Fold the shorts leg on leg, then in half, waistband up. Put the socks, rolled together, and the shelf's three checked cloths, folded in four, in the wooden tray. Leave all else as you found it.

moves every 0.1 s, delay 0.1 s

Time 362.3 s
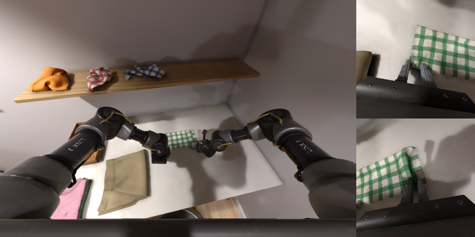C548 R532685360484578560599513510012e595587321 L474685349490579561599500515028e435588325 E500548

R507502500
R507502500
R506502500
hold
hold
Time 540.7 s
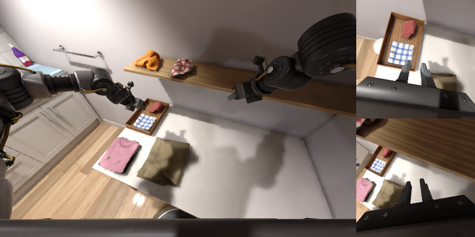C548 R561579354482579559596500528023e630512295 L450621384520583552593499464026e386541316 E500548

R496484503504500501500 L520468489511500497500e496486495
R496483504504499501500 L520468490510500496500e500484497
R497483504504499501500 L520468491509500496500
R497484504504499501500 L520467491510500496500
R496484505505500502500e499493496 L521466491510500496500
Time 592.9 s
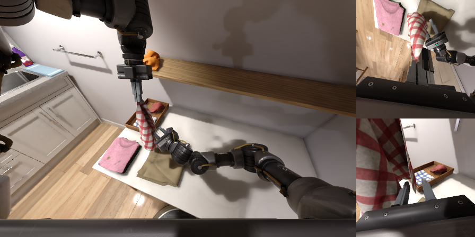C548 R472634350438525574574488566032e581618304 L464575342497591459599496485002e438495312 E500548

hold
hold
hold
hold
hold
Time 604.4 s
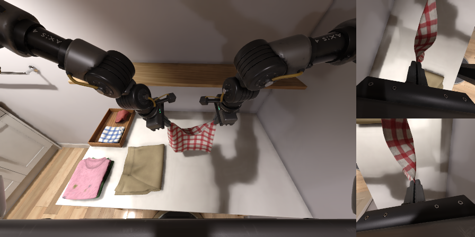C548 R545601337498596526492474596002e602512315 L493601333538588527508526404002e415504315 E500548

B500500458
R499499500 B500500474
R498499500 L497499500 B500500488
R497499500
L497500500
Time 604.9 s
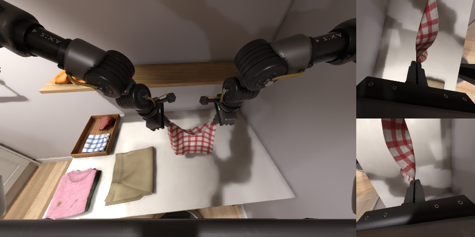C548 R544601337498596526492474596002e602512315 L492601334538588527508526404002e414504315 E500548

hold
hold
hold
hold
hold
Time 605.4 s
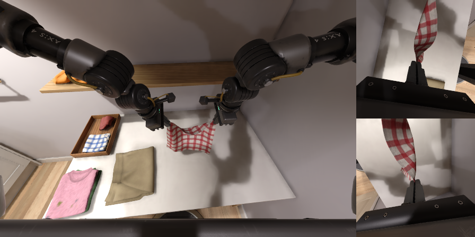C548 R544601337498596526492474596002e602512315 L492601334538588527508526404002e414504315 E500548

R499500500
hold
hold
hold
R501502499 L499502499
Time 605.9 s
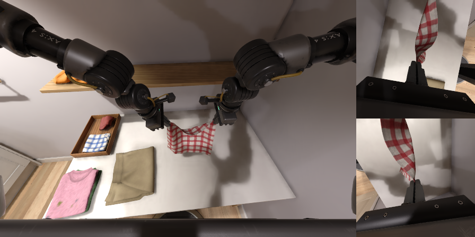C548 R544601338498596526492474596002e602512315 L492601334539588527508526404002e414504315 E500548

R501504498 L498505498
R502507498 L497508497
R502509499 L496509497
R503510498 L496510497
R503510497 L497510496
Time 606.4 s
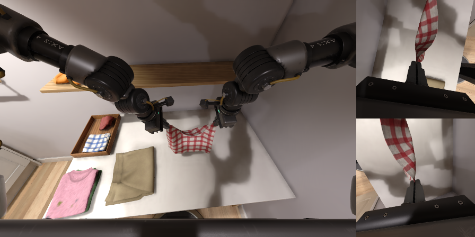C548 R546605337498596526492474596002e603515316 L491605332539588527508526404002e413507316 E500548

R502510497 L496510496
R502510498 L496510497
R502508499 L497508498
R501505499499499500500 L498505498
R501502499
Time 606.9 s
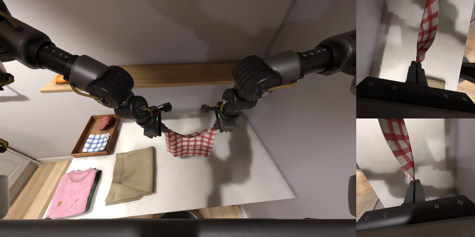C548 R547610336498597526492474596002e603518317 L489610331539588527508526404002e413510318 E500548

R500501499500500500500
R500500499 L500500500
hold
hold
hold
hold
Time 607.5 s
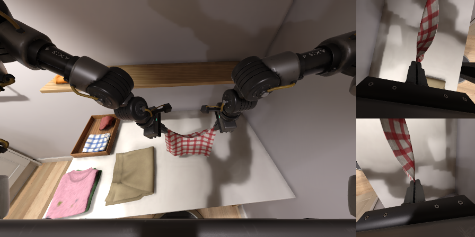C548 R547610336498597526492474596002e604518317 L489610331539588527508526404002e413511318 E500548

R501500500 L499500499
R502500500 L498500499
R502501500 L497501500
R502501500 L497501500501500500500
R502501501 L498501500
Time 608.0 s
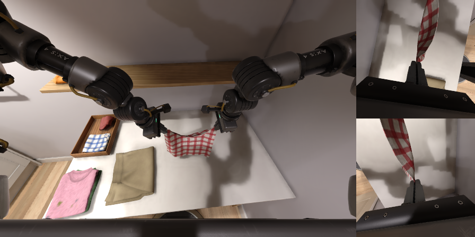C548 R547610336498597526492474596002e604519317 L488610331539588527508526404002e412511318 E500548

R503500501 L498501499
R503500500 L498501499
L497500499
R502501500 L497500500
R502501500 L497501500
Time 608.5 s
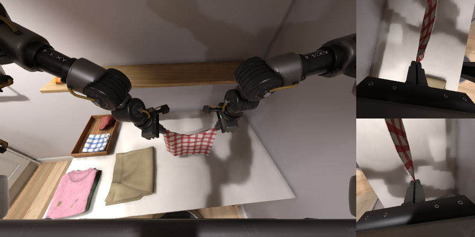C548 R548610336498597526491474596002e605519317 L487610331539588528508526404002e410511318 E500548

R502501500 L498501500
R503500500500501500500 L498501500
R503500500 L498501499
R502500500 L498501499
L498500500
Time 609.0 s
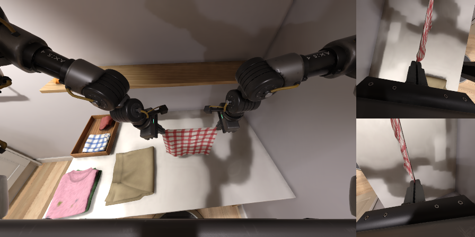C548 R550611336498597526492474596002e607520316 L486611330539588527508526404002e409512318 E500548

R500500500 L500500500
hold
hold
L500499500
hold
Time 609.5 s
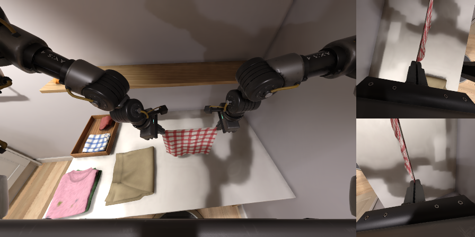C548 R550611336498597526492474596002e607520316 L486611331539588527508526404002e409512318 E500548

hold
hold
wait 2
R500500500500501500500 L501500500500498500500
R500501500500502500500 L502500500500496499500
R500502500500503501500 L503501501500494498500
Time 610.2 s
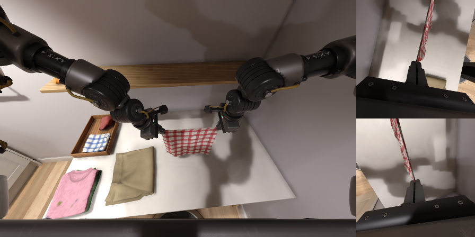C548 R550611336498597526494474596002e606520317 L486611331538588529511526404002e410512318 E500548

R500503500500503501500 L504503501500492498500
R500505501500504501500 L504504501500491498500
R500506501500504501500 L503505501500491498500
R500507502500504502500 L501507502501493498500
R500508503501503501500 L500509502501494498500
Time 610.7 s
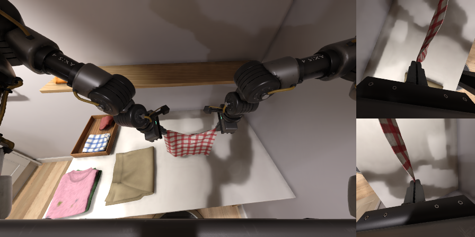C548 R550614337498597526501474597002e606522318 L488613331537586534526526407002e415514320 E500548

R499512506501503501500 L500512506501495499500
R499515510 L499515510
R499516513501502501500 L499516513501498500500
R499515514502502501500 L498515515502498499500
R498513515503501500500 L498513515502500500500
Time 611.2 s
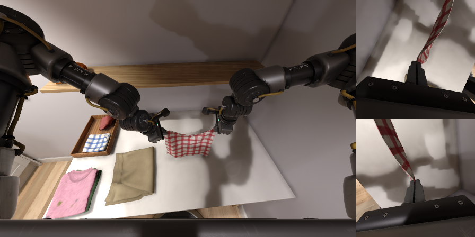C548 R550621341497596527505473596002e606528319 L487620336536585538532527409002e415520323 E500548

R498511515503500500500 L498511514503501500500
R498510515503500501500 L498510515504501500500e491523504
R499509516504500501500 L498510516504501501500e489521503
R499509517504500500500 L499509518503501501500
R499509517504500500500 L499509517503501500500
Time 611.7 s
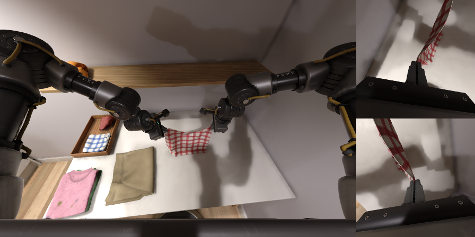C548 R549627351497594533505467594002e605535322 L486627346536583542530533410002e411532325 E500548

R498509517504501501500 L498509516504501500500
R498509516504500501500 L498509516504501501500
R498509516503500500500 L498509517503501501500
R499510516503500500500 L499510516503501501500
R499510516503499500500e495507503 L498511515503501501500
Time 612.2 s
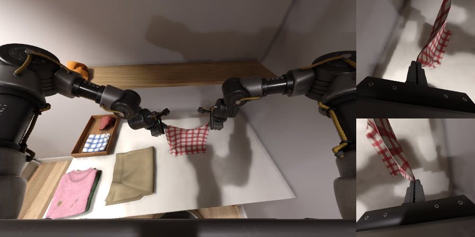C548 R548632360497592539506462592002e604541323 L486632355535581546527538412002e409538326 E500548

R498510516503499500500 L499511515503501500500
R498510515503499500500 L499510515503501500500
R499511515504500500500 L498510516503501501500e498514501
R499510515504500500500 L498510515503501501500e494520500
R499511515503499500500 L499510515503501500500
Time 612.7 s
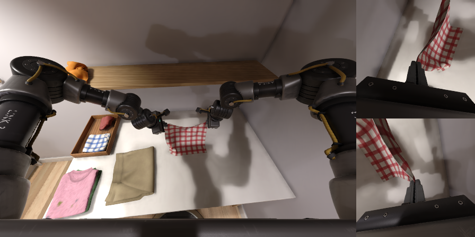C548 R547638368497590543504457590002e602545325 L485638362535580549525543413002e408544327 E500548

R498511515503499500500 L498511515503501501500
R498511515503499501500 L498511515503501501500
R499511515503500501500 L499511515503501501500
R500511515503500500500 L499511515503501501500
R499511514503499500500 L499511515503501500500
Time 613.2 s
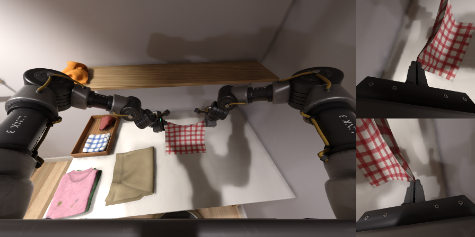C548 R546645377496588548503452588002e600552326 L484644372535577553522548415002e408553327 E500548

R498511515503499500500 L498512514502501500500
R498511515503499500500 L498512514502501501500
R498511514 L499511514502501501500
R499511514502499500500 L499511514502501501500
R499511514502499499500 L499511514502501500500e501515499
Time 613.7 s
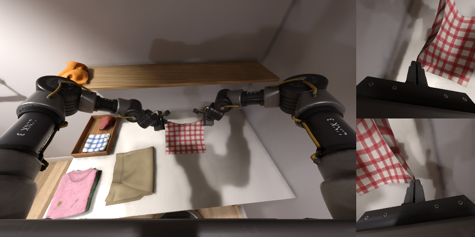C548 R546651385495586551502449586002e597557327 L483651379535576555520551416002e410559327 E500548

R499511514 L499512514502501500500e499518498
R498512514502499500500 L498512514e503518499
R498512514502499500500 L498512514501501501500
R499511514502499500500 L499511513502501501500
R499509511 L499509511
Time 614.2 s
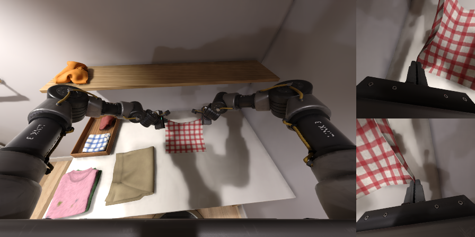C548 R545657392495584553500447585002e593561327 L483657386536575556518553417002e411566327 E500548

R500506507 L499506507
R500502503501500500500 L499503503
hold
hold
R500500500
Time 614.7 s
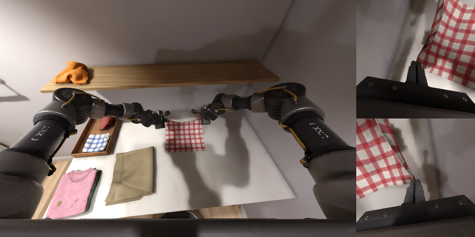C548 R545659394495584554500445584002e591564328 L483659389536574557518554418002e413568327 E500548

hold
R500500498 L500499500
R500499494 L500498497500501501500
R501497490 L501497492
R501497486 L501497489
R501497484 L501497487500501500500
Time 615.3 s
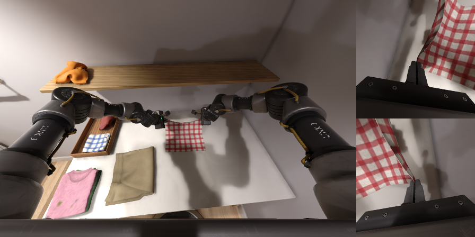C548 R545659391495584554500445584002e593563327 L483658387535575556517554418002e412567327 E500548

R501497483 L501497486
R501498483 L501498486500501501500
R501499484 L500499487500501501500
R501499485 L500500487500501501500
R501500485 L500500487
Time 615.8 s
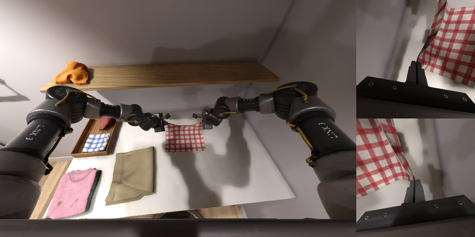C548 R546657383495584555500445584002e598562326 L483657380536575556515554417002e409566326 E500548

R501500485 L501500487500501501500
R501501485500500499500 L501500487
R500503486 L500502487501501500500
R500506486 L499506487501501500500
R499508487501500500500 L499509487501502501500
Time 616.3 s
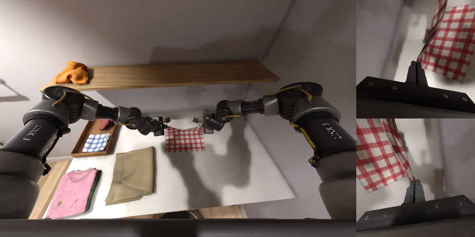C548 R546658375495584555499445584002e599562325 L483658373536575556514555418002e407566326 E500548

R500511488 L499511487e496513496
R500513487501500500500 L500513487501501501500e492520493
R500514487501500500500 L499513488
R500513488502501500500 L500513488502501500500
R500512488e500508499 L500513488
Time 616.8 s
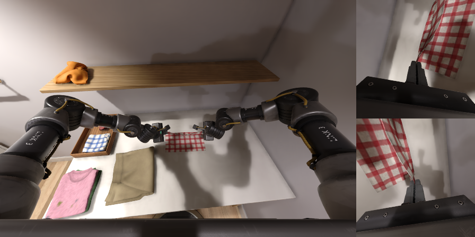C548 R546665368496583556499444583002e600568324 L483664366536575556511557418002e405575323 E500548

R501511488501500501500e501507498 L501512488502500501500
R501511488502500501500 L501511488
R502511488502500500500 L501511488502500500500
R501511488502500500500 L501511488502501500500
R501511489502500500500e507516493 L501511488502500500500e496517492
